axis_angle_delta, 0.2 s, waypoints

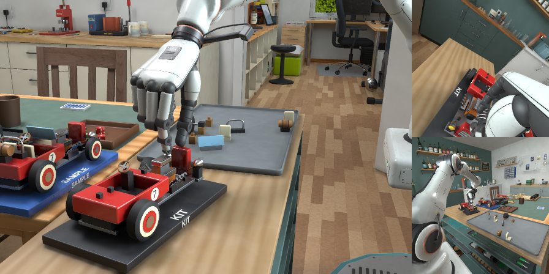R 609 500 867, 0 3 -100, 20 98 3, 10, tips 22 45 176, 22 91 178, 9 62 106, -14 57 94, -30 56 84. Base. Camera 292 1278 1137, 29 -91 -30, -95 -31 1

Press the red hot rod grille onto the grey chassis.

position: -0.1 0.1 -0.5; rotation: 0.93 0.01 0.36 0.8; gripper: 1.4; thumb: -0.2 -0.4 0.2; index: 0.0 0.0 0.0; middle: 0.0 0.0 0.0; ring: 0.0 0.0 0.0; little: 0.0 0.0 -0.1
base: 0.0 0.0 0.0
